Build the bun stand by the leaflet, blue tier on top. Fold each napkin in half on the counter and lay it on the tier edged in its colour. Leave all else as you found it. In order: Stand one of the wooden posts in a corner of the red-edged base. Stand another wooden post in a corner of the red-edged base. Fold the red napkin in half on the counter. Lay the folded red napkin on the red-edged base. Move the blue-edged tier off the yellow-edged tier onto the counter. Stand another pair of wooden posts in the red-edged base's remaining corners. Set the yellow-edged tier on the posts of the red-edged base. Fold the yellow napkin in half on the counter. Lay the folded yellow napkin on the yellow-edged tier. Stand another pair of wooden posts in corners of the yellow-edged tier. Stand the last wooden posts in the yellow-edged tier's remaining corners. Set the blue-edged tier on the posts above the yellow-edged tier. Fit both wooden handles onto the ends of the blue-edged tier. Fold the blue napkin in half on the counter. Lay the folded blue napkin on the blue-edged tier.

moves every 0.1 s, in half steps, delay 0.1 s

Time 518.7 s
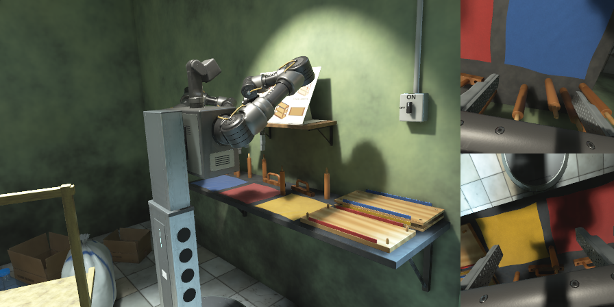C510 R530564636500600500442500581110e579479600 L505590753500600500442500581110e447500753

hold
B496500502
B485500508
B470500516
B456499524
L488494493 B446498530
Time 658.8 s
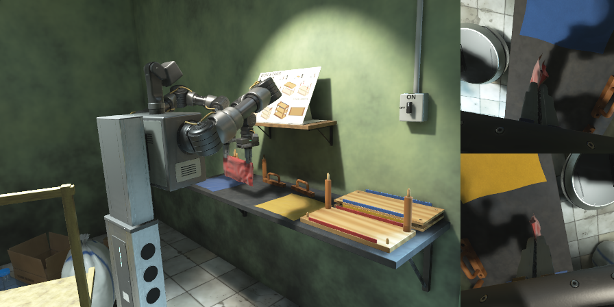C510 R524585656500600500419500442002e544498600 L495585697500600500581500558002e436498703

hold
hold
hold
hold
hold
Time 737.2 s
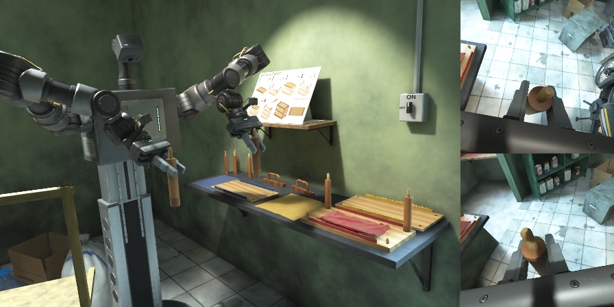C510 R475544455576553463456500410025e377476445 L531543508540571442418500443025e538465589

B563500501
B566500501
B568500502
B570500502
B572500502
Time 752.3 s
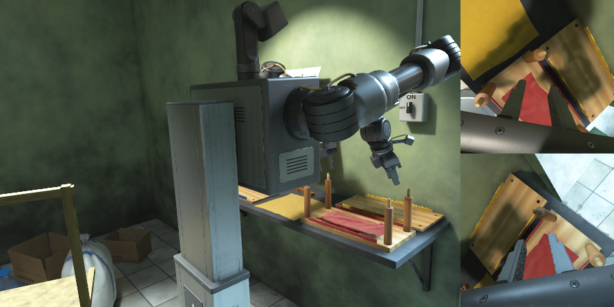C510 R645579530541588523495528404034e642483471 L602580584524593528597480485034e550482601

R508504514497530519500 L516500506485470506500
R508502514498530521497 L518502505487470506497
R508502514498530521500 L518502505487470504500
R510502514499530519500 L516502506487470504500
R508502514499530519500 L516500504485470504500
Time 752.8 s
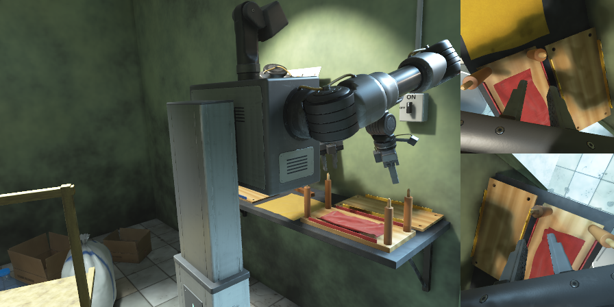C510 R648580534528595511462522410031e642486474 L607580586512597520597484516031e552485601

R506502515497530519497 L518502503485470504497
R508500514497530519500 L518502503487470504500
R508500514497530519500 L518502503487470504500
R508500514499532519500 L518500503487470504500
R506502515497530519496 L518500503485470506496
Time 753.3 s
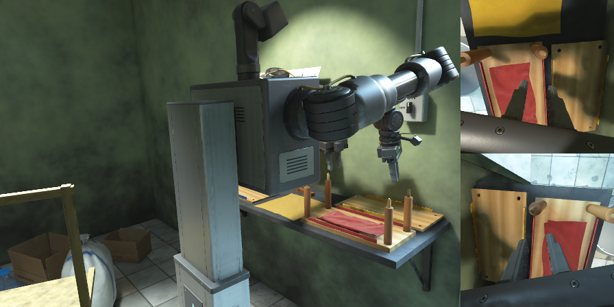C510 R650580537515599504439512422028e641490478 L611581587505599511591491540028e554489600

R507502517497530519500 L518500503485470506500
R507502519498528517500 L520500505487470504500
R514506519498524515500 L524506510490476503500
R520508521499518511497 L527510513492482502497
R527516524 L531516521
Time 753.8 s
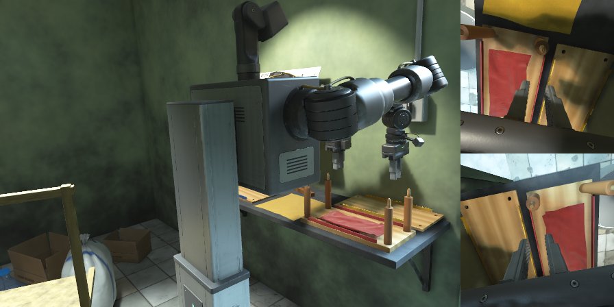C510 R653581542500600500422500437021e637495485 L616582589500600501580500561021e558493596

R534522526 L534520526
R537522527500500500500 L535522530
R535522528 L534520526
R527516522 L527518522500500500500
R519512516 L519512516
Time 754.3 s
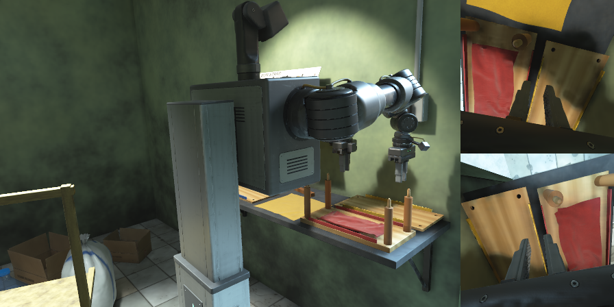C510 R661587548499600500421499438021e628503497 L624587595500600500579501561021e565500588

R511504509 L510504508
hold
hold
hold
L500500500
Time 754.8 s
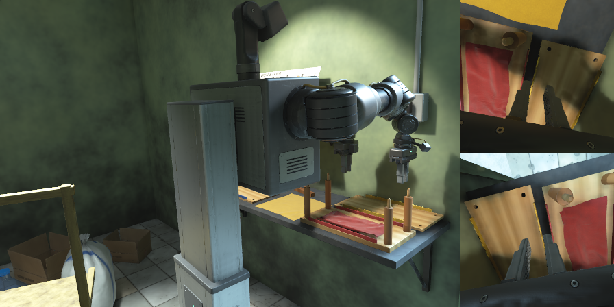C510 R662587550500600500421500438021e625505500 L626587596500600500579500561021e567501586

R500504500 L500504500
R500514500e507506494 L500514500e501506502
R499528498e507520494 L500528500e498522501
R501540498e503538497 L500540500e498540501
R502550499e500552500 L500550500e501550502
R501560502e500558500 L500562500e501558502
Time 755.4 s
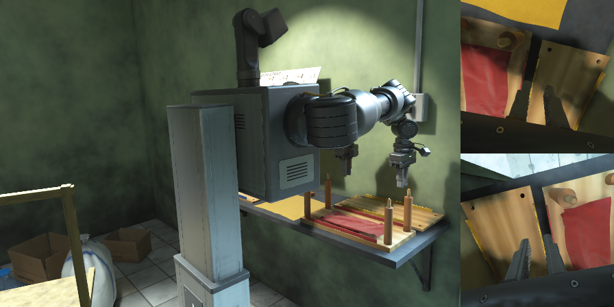C510 R662595549500600500421500438021e626512499 L626595596500600500579500561021e567508586

R498562501e500558500 L500562500e500558500
R498554501e500552500 L500554500e500552500
R500548500e500550500 L500548500e500548500
R500546500e500550500 L500546500e500548500
R499546498e500548500 L500546500e500548500
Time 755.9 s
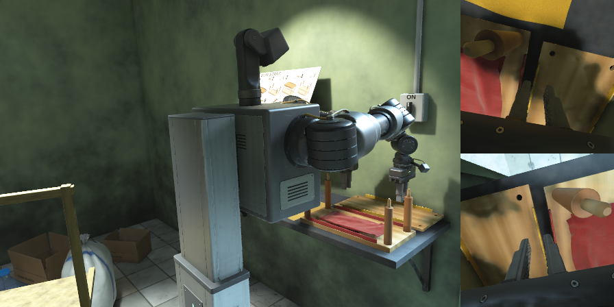C510 R662609550500600500421500438021e626526499 L626610596500600500579500561021e567522586

R500546500e502546499 L500546500e499546502
R500544500e502544499 L500544500e499544502
R500544500e502546499 L500542500e499546502
R500538500e501542498 L500538500e498542501
R500526500e501530498 L500528500e501530502
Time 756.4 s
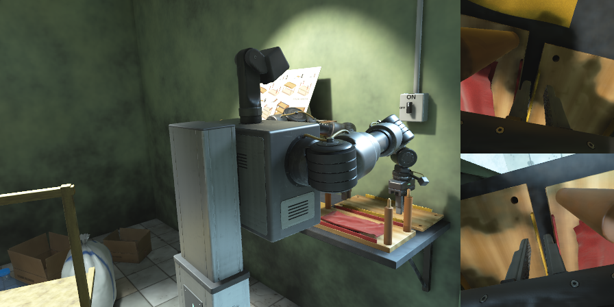C510 R662620549500600500421500438021e626537499 L626620596500600500579500561021e567533586

R500512500e501516502 Le501514502
Re498502501
hold
hold
L500502500
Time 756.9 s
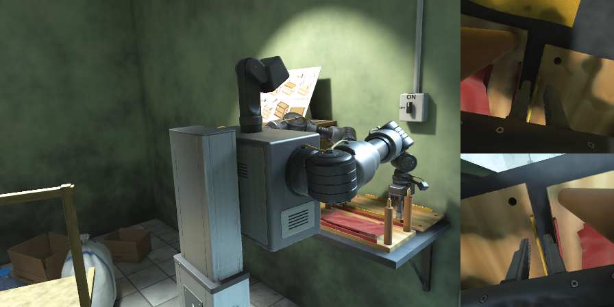C510 R662622550500600500421500438021e626539499 L626622596500600500579500561021e567535586

hold
R499502498500500500497 L500502500500500500497
R499506498 L499506498
R500510500 L499512498
R500516500 L500518500
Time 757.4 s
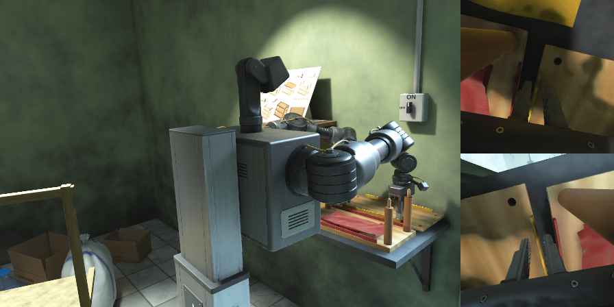C510 R662623549500600500421500438018e626540499 L626623596500600500579500561018e567536586

R500520500 L501520502
R500522500 L501520502
R501518502 L500518500500500500497
R500514500500500500497 L498516501
R498510501500500500497 L498510501
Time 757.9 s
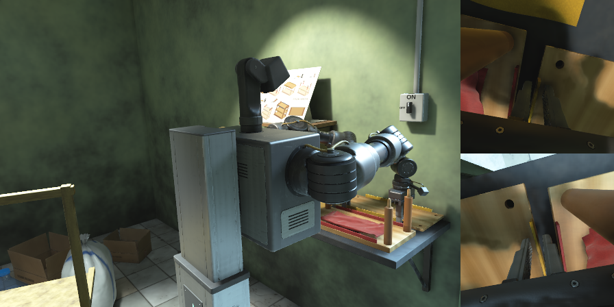C510 R662628550500600500421500438018e625543500 L626628596500600500579500561015e567539585

R500506500
L500504500
R500504500500500500500
hold
L500504500500500500500
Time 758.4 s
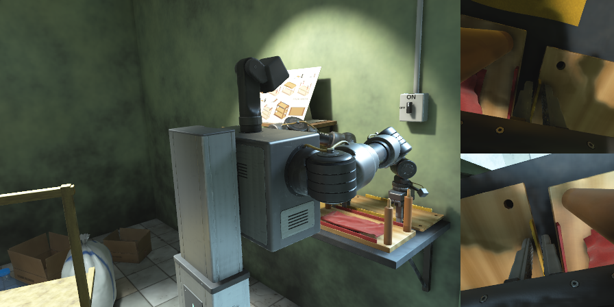C510 R662628550500600500421500438015e625543500 L626628596500600500579500561015e567539585

hold
hold
R500504500500500500485 L500504500500500500485
hold
hold
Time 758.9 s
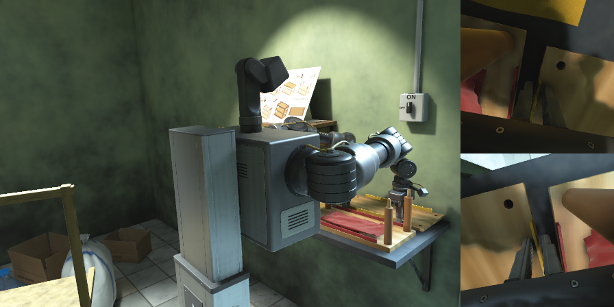C510 R662628550501600501421501438011e626543500 L626628596501600500579499561015e567539586

hold
hold
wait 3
R500500500 L500500500
R500496500 L500496500
R498488499 L499488498
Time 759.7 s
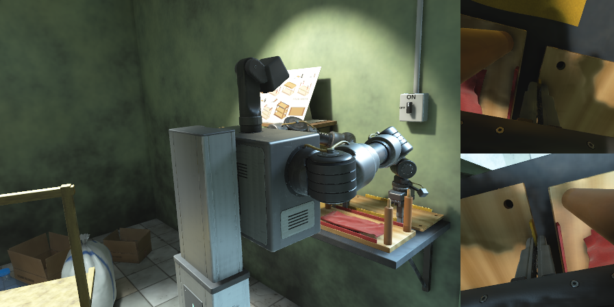C510 R662628550500600500421500438004e626543500 L626628596500600500579500562004e567539586

R498478499 L498480499
R499474498 L499474498
R500474500 L499474498
R500478500 L500478500
R500482500 L500484500
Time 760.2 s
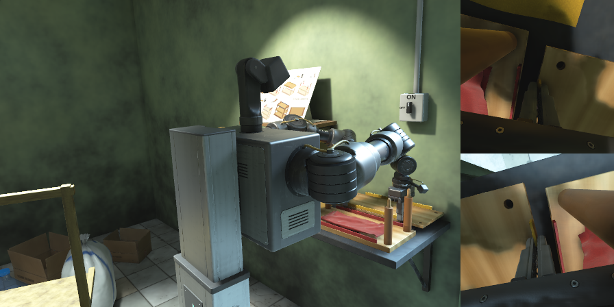C510 R662624549500600500421500438004e626539499 L625624596500600500579500562004e567536586

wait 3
L500498500
hold
R501496502
hold
hold
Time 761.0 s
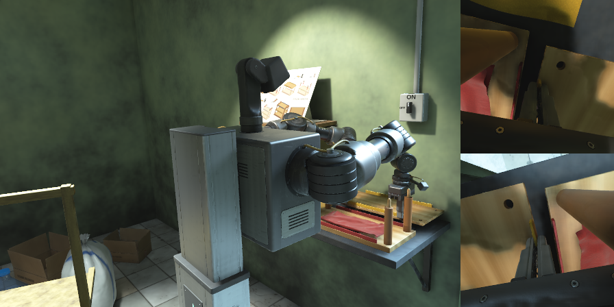C510 R662622549500600500421500438004e626538499 L625622596500600500579500561004e566535587

R501494502 L500494500
R501482502e500488500 L500482500e498482501
R501464502e500470500 L499464498e498464501
R501448502503500497500e502454499 L499448498e499452502
R498440501e503444497 L499440498e499446502
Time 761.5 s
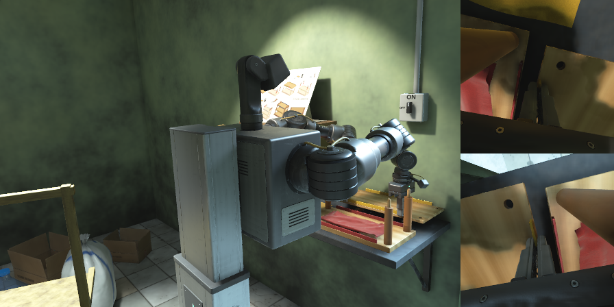C510 R662618549500600500421500438004e626533499 L625618596500600500579501562004e566529587

R498444501e501444498 L499444498e500448500
R501446502502500499500e500444500 L500448500e500448500
R501450502e500448500 L500452500e500450500
R501450502e500448500 L500452500e500450500
R501456502e501454498 L500456500e500454500
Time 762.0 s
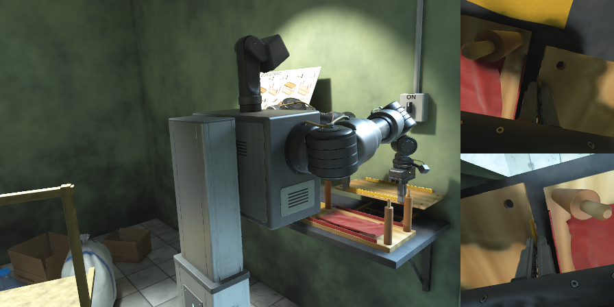C510 R662603549500600500421500438004e626520499 L625603596500600500579500562004e566516587

R500470500e502466499 L499470498e500468500
Le500486500
Re503498497
hold
Re501492498 L502494501501500498500e496496501
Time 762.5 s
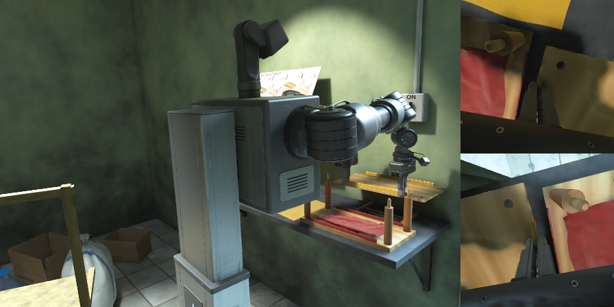C510 R662600549500600500421500438004e626517499 L625600596500600500579500562004e566511587

L498498499
R501494502
R501486502 L500488500
R501476502 L500478500
R500460500 L499462498
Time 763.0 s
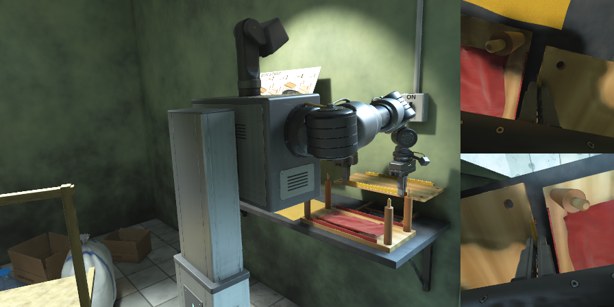C510 R662599549500600500421500438004e626515499 L625599596500600500579500562004e566511587

R498450499 L499450496
R498442501 L498442499
R498442501 L498442499
R493448498 L495448495
R485456492 L487458489e483460507
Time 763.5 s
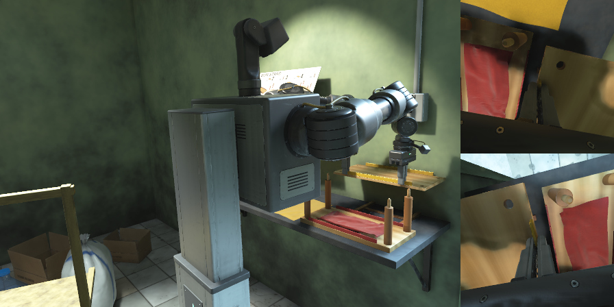C510 R662586549500600500421500438004e627507497 L625587596500600500579500562004e564502588

R477468486e526454458 L479468483501500498500
R469476477e530450450 L468476476
R459480472e535454445 L461480471e469468531
R452486470504500499500e533464445 L454486467e465464532
R445492465e531466446 L446492463e461472533
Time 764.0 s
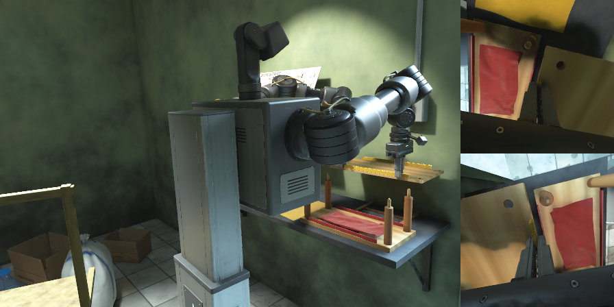C510 R653580543501600500421501438004e634496485 L617580590501600501579499562004e557494594

R439496459e527472447 L440496456e463482537
R436496457 L436498455e464490535
R436496455 L436498455e467490530
R434498458 L436498455
R436498457e512488470 L436498457
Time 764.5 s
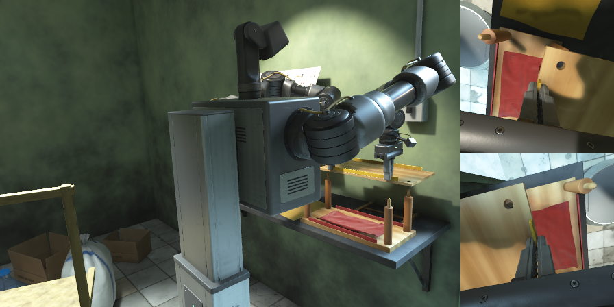C510 R639580534501600501421502438004e640492473 L603580580501600501579499562004e547490602

R436498457e503476474 L436498455
R436498455e500476479 L438498455
R441498460e503486482 L443500460
R451500466e503496489 L451500466
R462504473e502500493 L462504473
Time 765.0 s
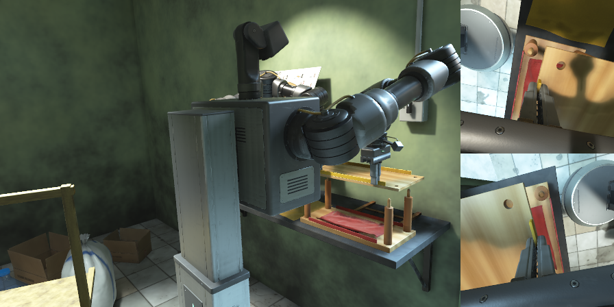C510 R624580523501600501421502438004e641487468 L587580570501600501579499562004e542489606

R471506479 L471506479
R479508485 L479508485
R484510488 L484510488
R490510494 L490512492
R495510497 L497510497
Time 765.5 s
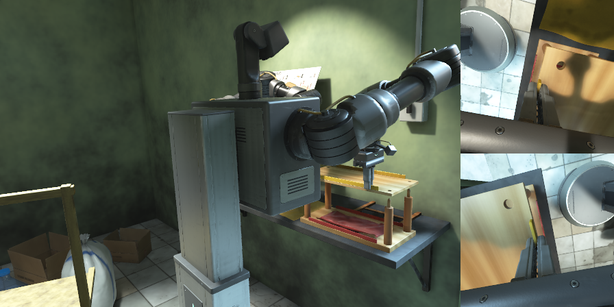C510 R617582519501600501421501438004e642489467 L581582565501600500579499562004e542491607

L500506500
R500502500
R500498500
hold
hold
R500502500 L500502500
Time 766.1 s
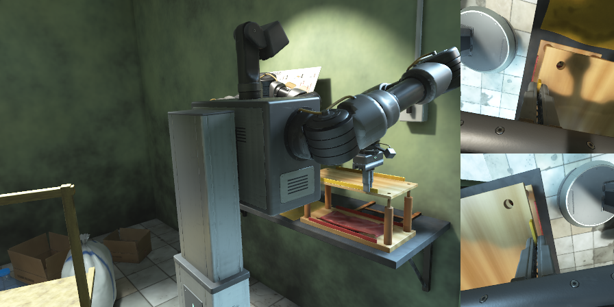C510 R617584518501600501421501438004e642490468 L581584565501600500579499562004e543492607

R500506500 L500506500
R500508500 L499508498
R500506500 L499508498
R500506500 L499508498
R498508501 L500508500
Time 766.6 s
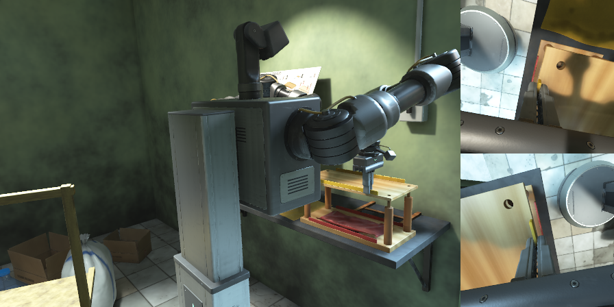C510 R617586518501600501421501438004e643491468 L581586565501600500579499562004e543493607

R498508501 L500508500
R500506500 L500508500
R500502500 L499504498
hold
R498498501
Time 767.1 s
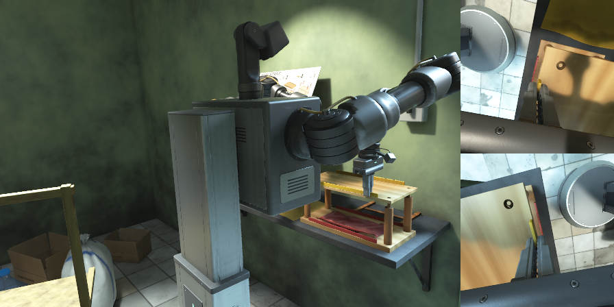C510 R617588518501600501421501438004e643493469 L581588565501600500579499562004e544495607

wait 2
R500502500 L500504500
R500508500 L500510500
R500512500 L500512500
R500512500 L500512500
R500512500 L499512498
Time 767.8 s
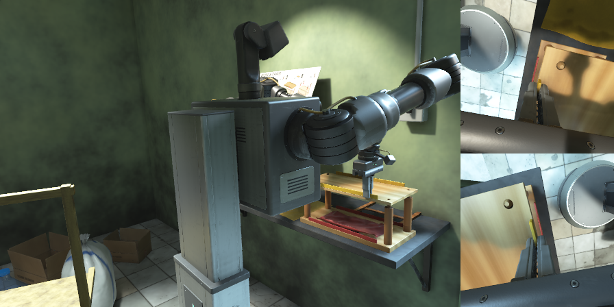C510 R617590518501600501421501438004e643495469 L581590565501600500579499562004e544497607

R498512499 L499512498
R498510501 L500510500
R498508501 L500508500
R500506500 L500506500
R500506500 L499506498
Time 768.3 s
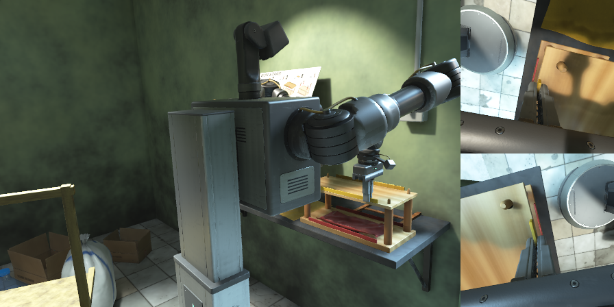C510 R617593518501600501421501438004e644497470 L581593565501600500579499562004e545499608

L499504498
hold
hold
R501502502498500501516 L500502500499500502516
R500498500 L500500500
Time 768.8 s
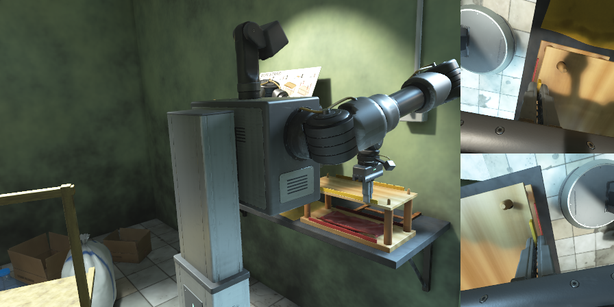C510 R617593518501600501421501438004e644497470 L581593565501600500579499562006e545499607

L500500500500500500500
hold
hold
hold
hold
R500490500 L500490500500500500503
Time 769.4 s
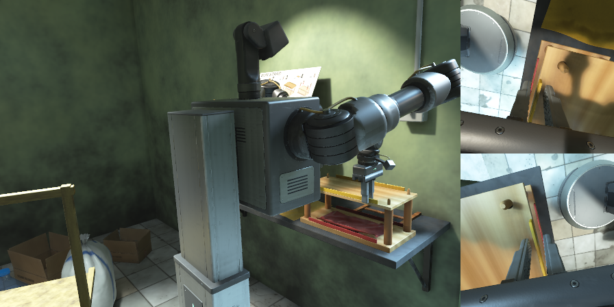C510 R617593518501600501421501438020e644497470 L581593565501600500579499562020e545499608

R500480500500500500504 L500478500500500500504
R500466500 L500464500
R499458498500500500506e492464492 L498458499500500500504e490464494
R499452498 L498454499
R500452500 L500454500
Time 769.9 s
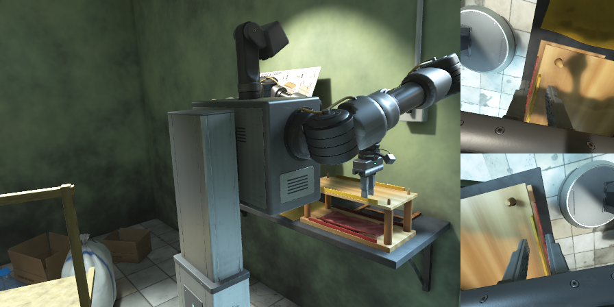C510 R617586518501600501421501438026e642490468 L581586565501600501579499562026e543492607

R500462500 L500462500
R500472500 L502472499
R500486500 L500486500
L500494500
hold
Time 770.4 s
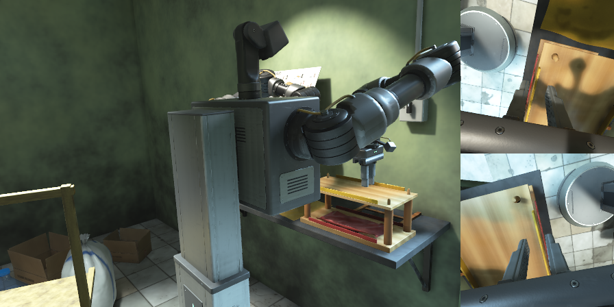C510 R617578518501600501421501438026e641486466 L581579565501600500579499562026e541488607

hold
hold
B500500502
B500500507
B500500515
B500500523
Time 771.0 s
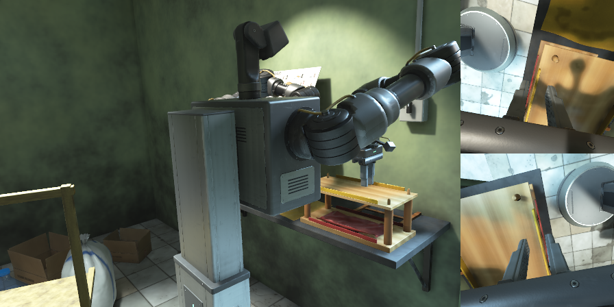C510 R616579521501600501423501436026e641486469 L578579567501600501577499564026e539488607

R497498503 L497500503 B500500530
B500500538
B500500545
B500500551
B500500557
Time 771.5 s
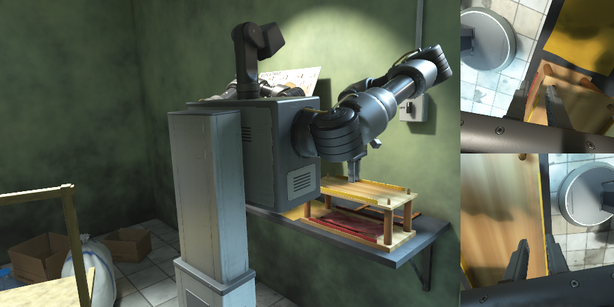C510 R608578536500600501433501426026e640486489 L564579576500600501567499574026e519488610

R499500502 L498500501 B500500563
R499500502 B500500568
B500500573
B500500576
B500500580
